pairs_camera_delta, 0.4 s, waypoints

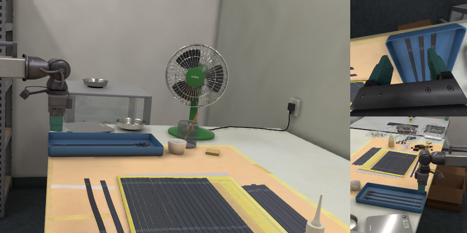R -394 26 1254, -10 97 21, -32 -23 92, 70. Camera 1171, 10 -97 -21

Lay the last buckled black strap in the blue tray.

done
